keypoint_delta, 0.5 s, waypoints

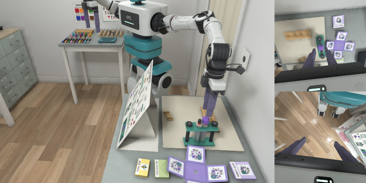R -298 373 1333, 0 100 0, 61 0 -80, 128. L 279 543 674, -1 100 0, -3 0 -100, 39. Base. Camera 1539, -2 55 84, 100 3 0

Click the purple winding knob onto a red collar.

L488443556500501470502500532 B500500500
